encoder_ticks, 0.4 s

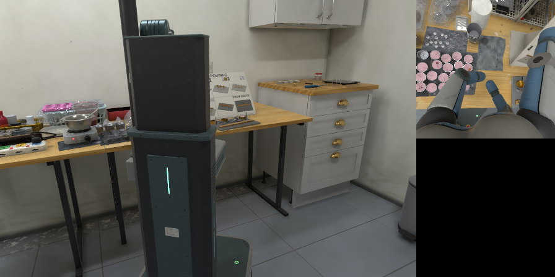R joints -62 48 -31 133 -4 51 106, 430 233 196, 43 15 -89, 5 -99 -14, 8, tips 0 -14 157, 124 0 138, 0 14 157, -124 0 138. Torso joints 450. Base. Camera -870 -289 391, 92 24 -31, 24 -97 -2
1345,2598,1700,3561,2004,2623,3251,8,0,-14,157,124,0,138,0,14,157,-124,0,138,450,0,0,2048

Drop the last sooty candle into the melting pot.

1441,2622,1788,3515,2022,2599,3318,8,0,-14,158,124,0,138,0,14,157,-124,0,138,450,0,0,2048
